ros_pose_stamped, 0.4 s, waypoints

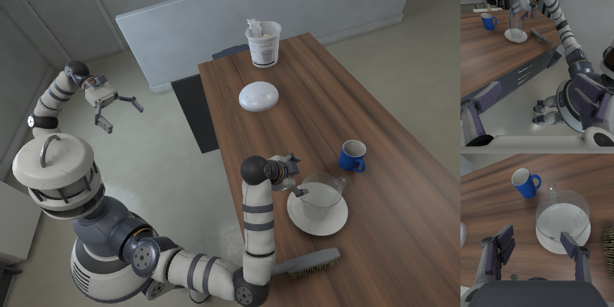R 413 -482 193, 58 -24 -78, -68 -67 -30, 85. L 296 75 331, -12 -81 -58, -97 -2 23, 120. Camera 40 -602 826, 44 44 -78, 52 -83 -17
right_pose: {position: {x: 0.4134, y: -0.4820, z: 0.1932}, orientation: {x: -0.851, y: 0.408, z: -0.331, w: 0.016}}
right_gripper: {position: 0.0852}
left_pose: {position: {x: 0.2957, y: 0.0755, z: 0.3309}, orientation: {x: 0.670, y: -0.583, z: 0.247, w: 0.388}}
left_gripper: {position: 0.1200}

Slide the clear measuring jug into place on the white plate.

right_pose: {position: {x: 0.3803, y: -0.5150, z: 0.1890}, orientation: {x: -0.695, y: 0.616, z: -0.309, w: 0.204}}
left_pose: {position: {x: 0.2962, y: 0.0752, z: 0.3305}, orientation: {x: 0.670, y: -0.583, z: 0.246, w: 0.388}}
